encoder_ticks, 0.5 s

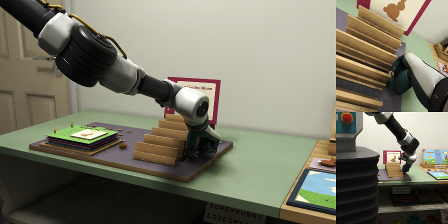R joints -3 51 62 71 -33 -6, 361 -619 16, 8 18 -98, 91 -40 0, 4, tips 18 32 107, 18 59 108, 7 44 69, -10 40 62, -21 40 56. Torso joints 432. Base. Camera -675 -757 400, 95 20 -23, 20 -98 -1
2009,2627,2753,2860,1676,1984,4,18,32,107,18,59,108,7,44,69,-10,40,62,-21,40,56,432,0,0,2048

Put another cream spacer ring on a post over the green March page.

1924,2754,2840,3025,1660,1925,1,18,34,105,19,56,107,6,44,69,-10,41,61,-21,40,55,432,0,0,2048
